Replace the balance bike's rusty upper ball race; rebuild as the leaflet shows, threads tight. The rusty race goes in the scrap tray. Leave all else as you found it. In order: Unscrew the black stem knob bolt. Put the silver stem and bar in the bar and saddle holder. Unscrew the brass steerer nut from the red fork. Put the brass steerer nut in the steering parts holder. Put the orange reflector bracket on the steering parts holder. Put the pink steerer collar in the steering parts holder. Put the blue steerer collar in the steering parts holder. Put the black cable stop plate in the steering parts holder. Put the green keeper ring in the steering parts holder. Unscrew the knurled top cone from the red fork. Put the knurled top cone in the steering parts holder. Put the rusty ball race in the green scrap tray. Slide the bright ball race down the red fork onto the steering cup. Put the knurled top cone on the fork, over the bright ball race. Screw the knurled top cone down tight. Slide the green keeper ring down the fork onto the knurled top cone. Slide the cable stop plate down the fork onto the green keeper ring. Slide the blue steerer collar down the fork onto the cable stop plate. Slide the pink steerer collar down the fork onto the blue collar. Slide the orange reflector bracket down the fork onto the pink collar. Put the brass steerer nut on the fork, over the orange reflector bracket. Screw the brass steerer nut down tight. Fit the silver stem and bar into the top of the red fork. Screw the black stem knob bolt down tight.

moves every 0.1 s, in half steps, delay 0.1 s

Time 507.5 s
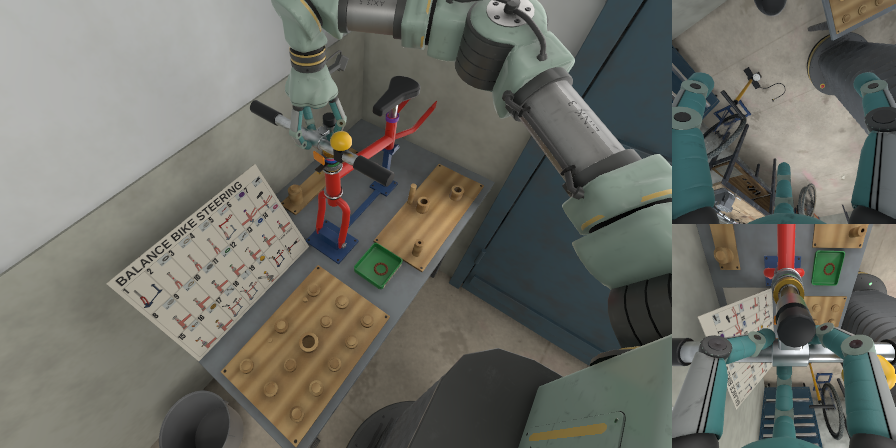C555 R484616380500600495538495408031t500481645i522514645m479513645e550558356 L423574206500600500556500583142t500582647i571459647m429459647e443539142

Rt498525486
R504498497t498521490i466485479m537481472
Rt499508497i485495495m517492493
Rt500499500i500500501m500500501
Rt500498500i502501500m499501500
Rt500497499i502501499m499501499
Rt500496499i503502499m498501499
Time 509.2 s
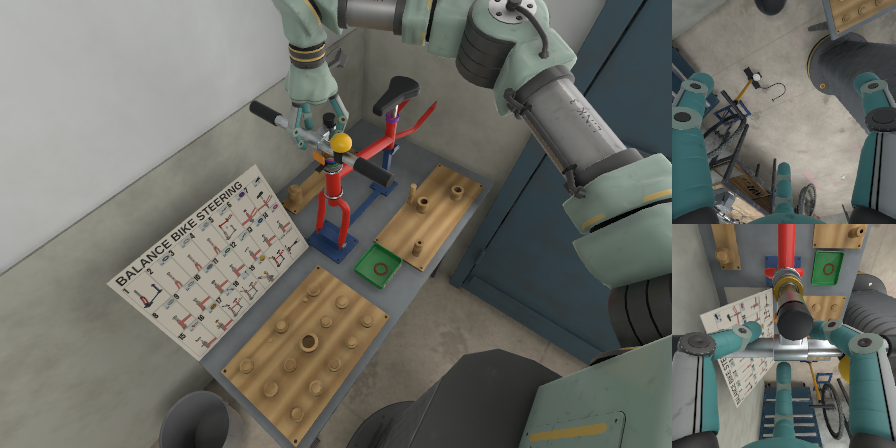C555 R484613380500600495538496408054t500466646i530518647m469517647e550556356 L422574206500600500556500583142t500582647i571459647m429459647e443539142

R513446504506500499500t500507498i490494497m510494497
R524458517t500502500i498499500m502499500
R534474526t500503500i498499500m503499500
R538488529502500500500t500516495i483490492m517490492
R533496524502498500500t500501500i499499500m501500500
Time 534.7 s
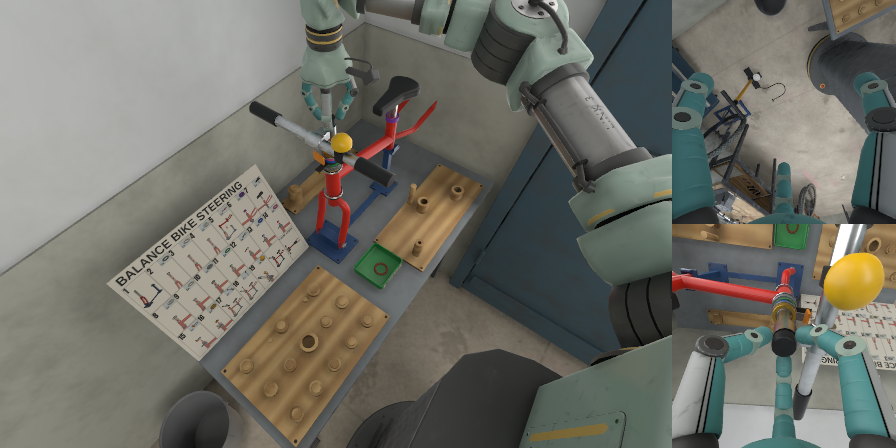C555 R491609386500600500417500445029t500477646i520511647m481511646e556557357 L423574206500600500556500583142t500582647i571459647m429459647e443539142

R502498498500364500500
R502498498500364500500
R502498498500364500500
R504496497500364500500
R504496497500366500500
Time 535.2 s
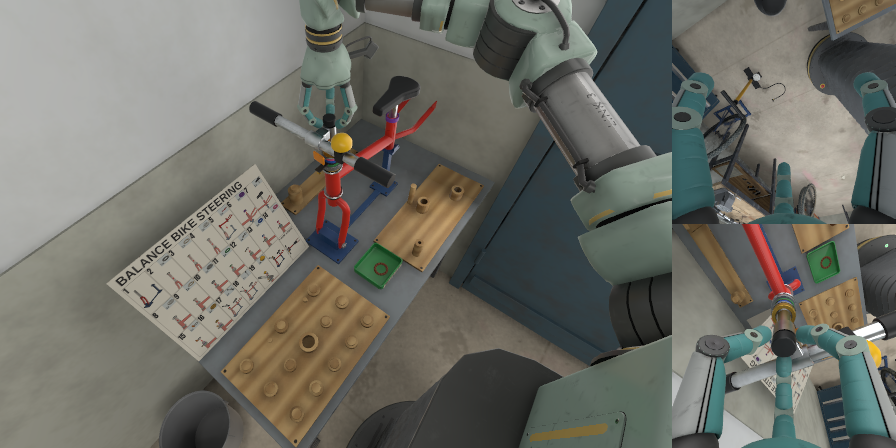C555 R491610386500600500503500400030t500477647i520511647m481511646e556555357 L423574206500600500556500583142t500582647i571459647m429459647e443539142

R504496497500364500500
R504498497500364500500
R502498498500364502500
R502498498500366502500
R502498500500366500500
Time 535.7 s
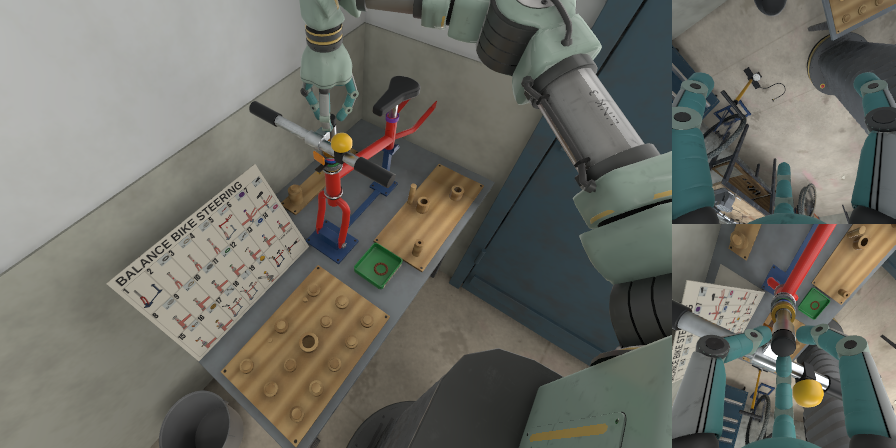C555 R491609386500600500587500450030t500477647i520511647m481511646e556552356 L423574206500600500556500583142t500582647i571459647m429459647e443539142

R504498499500364500500
R504498499500364500500
R502496498500364500500
R502496498500364500500
R502496498500364500500
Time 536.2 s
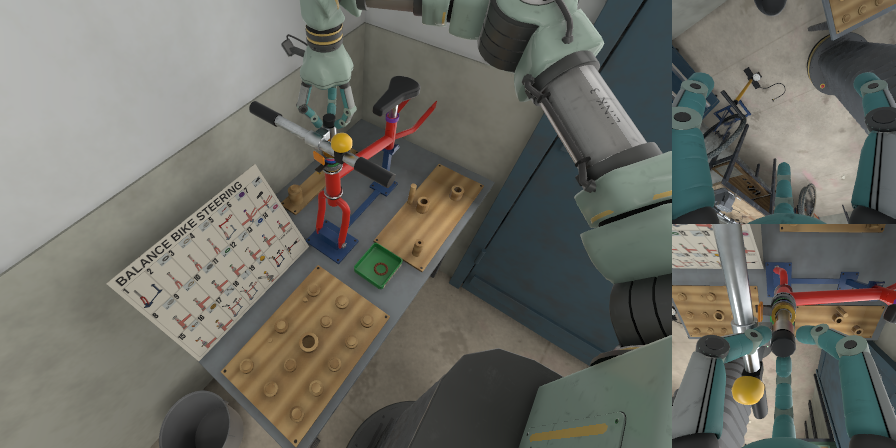C555 R491610386500600500588500547030t500477647i520511647m481511646e556551356 L423574206500600500556500583142t500582647i571459647m429459647e443539142

R504498497500364500500
R504498497500364500500
R504498497500364500500
R502498498500372500500t500505500i496498500m503499501
R502498498500404500500t500506500i495498500m503498501
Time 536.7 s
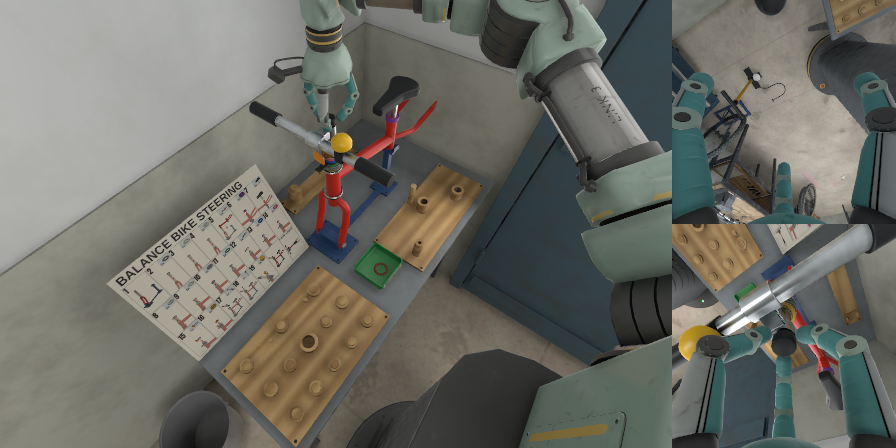C555 R492610386501600500507500600030t500477647i520511647m481511646e556550355 L423574206500600500556500583142t500582647i571459647m429459647e443539142

R502496498500444500500t500506500i495498500m504498501
R504496497500482500500t500501500i495497500m505497500
R504498499500508500500t500507497i493495496m509496496
R504498499500538500500t500513493i486490491m516492490
R504498497500566500500t500518491i480487487m521489486
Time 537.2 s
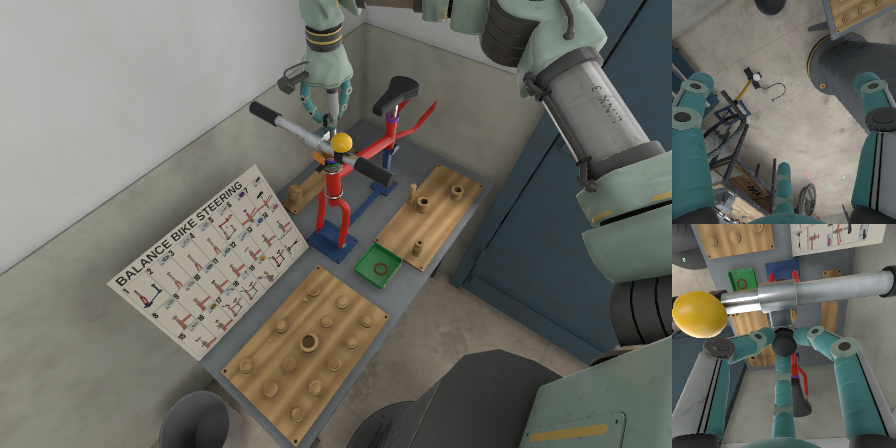C555 R491609386501600500478500597022t500481647i517510647m483509647e555549355 L422574206500600500556500583142t500582647i571459647m429459647e443539142

R502496498500598502500
R502496498500620502500t500516492i479489488m519489489
R502496498500632500500m518489489
R502496498500636500500
R502496498500636500500
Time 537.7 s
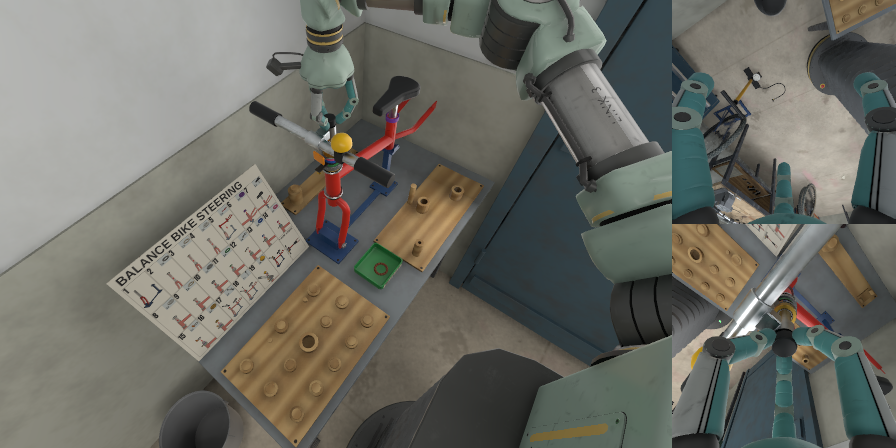C555 R491610386500600500553500585020t500482646i517509646m485509646e556550356 L423574206500600500556500583142t500582647i571459647m429459647e443539142

R502496500500636500500
R504496499500638500500
R504496499500638500500
R504496499500638500500
R504496499500636500500
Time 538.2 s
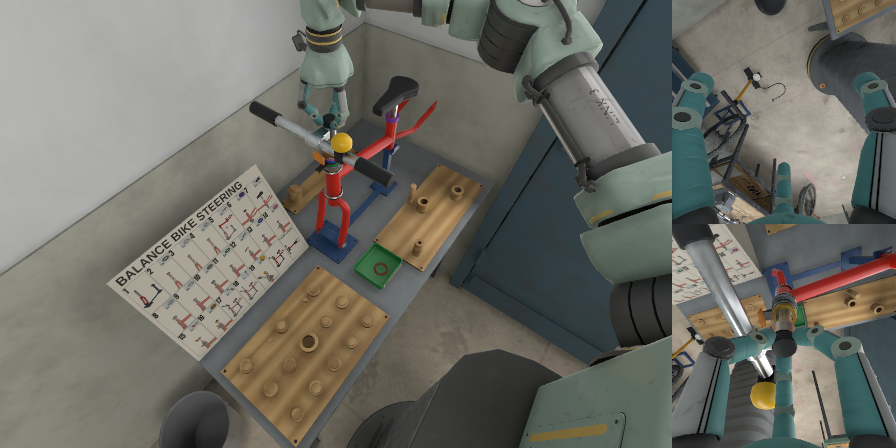C555 R491610386500600500600500499020t500482646i516509646m484509646e556552356 L422574206500600500556500583142t500582647i571459647m429459647e443539142

R504496497500638500500
R504496497500638500500
R504496497500638500500
R504496497500636500500
R504496497500636500500
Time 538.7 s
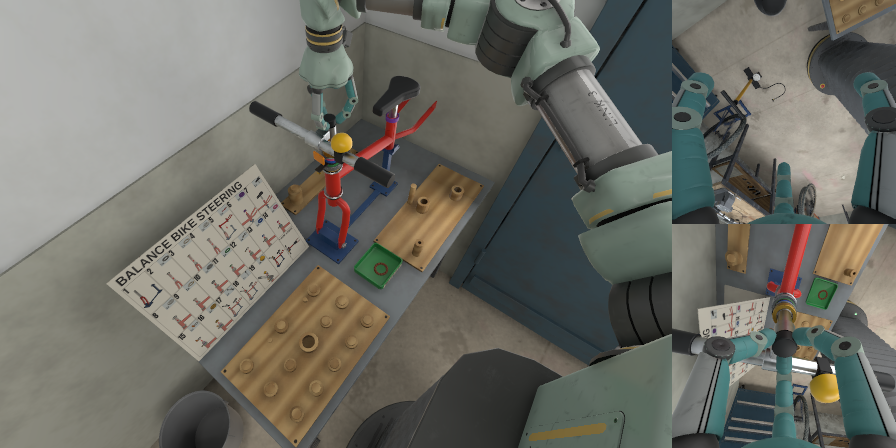C555 R491610386500600500551500414020t500482646i516509646m484509646e556553357 L422574206500600500556500583142t500582647i571459647m429459647e443539142

R504496497500638500500
R504496497500638500500
R504494497500638500500
R504494497500636500500
R504496497500636500500
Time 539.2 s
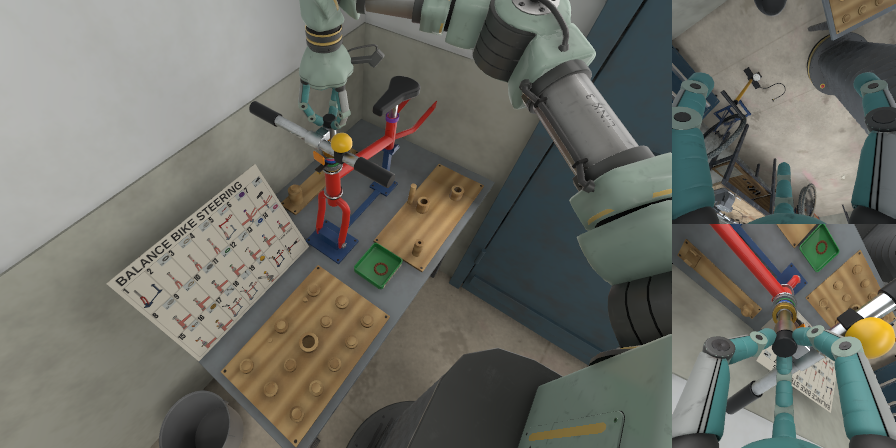C555 R491610386500600500454500411020t500482646i516509646m484509646e556555357 L422574206500600500556500583142t500582647i571459647m429459647e443539142

R504496497500638500500
R503494496500638500500
R503494496500638500500
R503494496500636502500
R504494497500636502500
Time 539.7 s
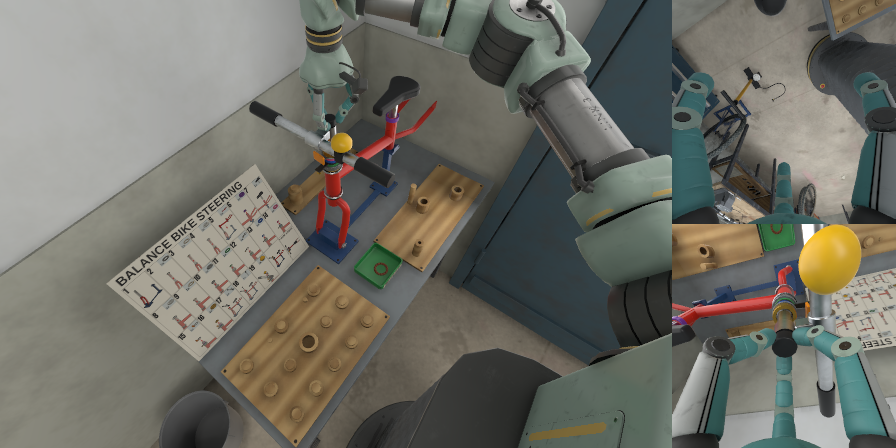C555 R491610386501600500401501484020t500482646i516509646m484509646e556558358 L423574206500600500556500583142t500582647i571459647m429459647e443539142

R504494497500632502500
R502494498500604500500
R502494498500568500500
R502494498500534500500
hold
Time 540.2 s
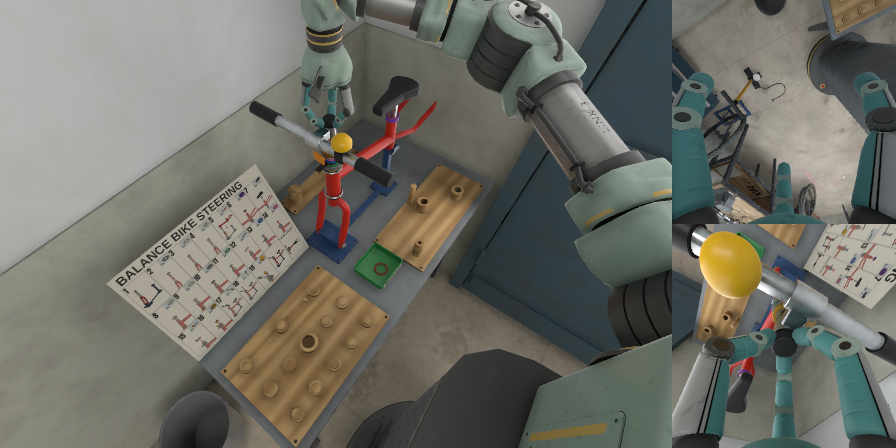C555 R492610386500600500425500566020t500482646i517509646m485509646e556560358 L423574206500600500556500583142t500582647i571459647m429459647e443539142

hold
hold
R502494498500496500500t500512494i484492491m514491492
R502494498500492500500t500504499i494497498m505497498
R502494498500482500500t500499500i501500500m499500500
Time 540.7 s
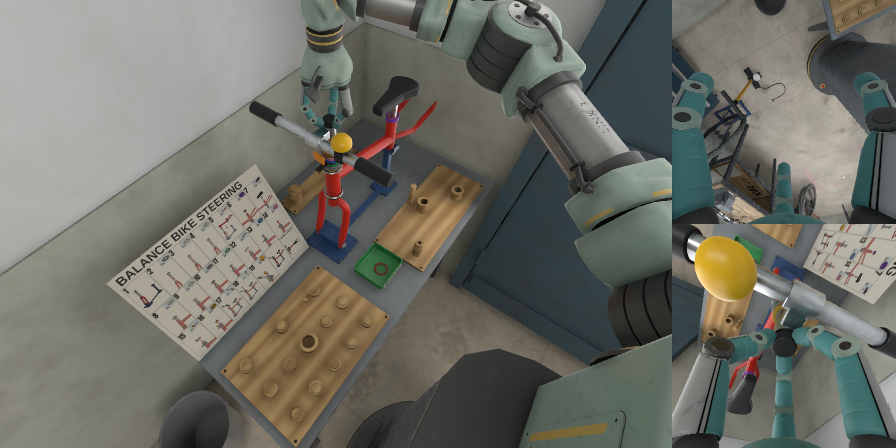C555 R491610386500600500426500568021t500482646i517509646m484509646e556561358 L423574206500600500556500583142t500582647i571459647m429459647e443539142

R504496497500470500500t500498500i502501500m498501500
R504496497500446500500t500497499i503501499m498502499
R504498497500422500500
R502498498500396500500i502501500
R502498498500380500500t500499500i501501500m499501500
